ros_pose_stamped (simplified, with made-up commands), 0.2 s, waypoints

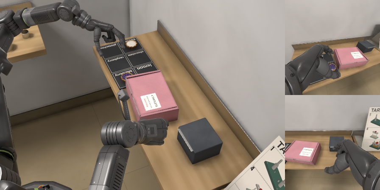R 517 -181 172, 14 58 -80, 96 -27 -3, 50, tips 15 2 125, 15 91 125, 6 43 74, -10 40 66, -22 39 59. L 529 223 172, 7 -67 -74, -99 1 -11, 75, tips 15 -2 124, 24 -91 126, 6 -92 125, -10 -41 66, -21 -39 60. Base. Camera 252 -736 985, 27 62 -74, 92 -39 1
right_pose: {position: {x: 0.5173, y: -0.1809, z: 0.1725}, orientation: {x: -0.759, y: -0.570, z: -0.244, w: 0.199}}
right_gripper: {position: 0.0504}
right_thumb: {thumb_x: 0.0149, thumb_y: 0.0018, thumb_z: 0.1245}
right_index: {index_x: 0.0146, index_y: 0.0912, index_z: 0.1254}
right_middle: {middle_x: 0.0058, middle_y: 0.0433, middle_z: 0.0741}
right_ring: {ring_x: -0.0101, ring_y: 0.0403, ring_z: 0.0657}
right_little: {little_x: -0.0218, little_y: 0.0394, little_z: 0.0591}
left_pose: {position: {x: 0.5290, y: 0.2231, z: 0.1718}, orientation: {x: 0.640, y: -0.677, z: 0.288, w: 0.221}}
left_gripper: {position: 0.0748}
left_thumb: {thumb_x: 0.0155, thumb_y: -0.0020, thumb_z: 0.1244}
left_index: {index_x: 0.0238, index_y: -0.0915, index_z: 0.1256}
left_middle: {middle_x: 0.0061, middle_y: -0.0921, middle_z: 0.1250}
left_ring: {ring_x: -0.0098, ring_y: -0.0406, ring_z: 0.0657}
left_little: {little_x: -0.0212, little_y: -0.0389, little_z: 0.0595}
base: {forward: 0.0000, left: 0.0000, turn_left: 0.000}

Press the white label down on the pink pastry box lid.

finished: true
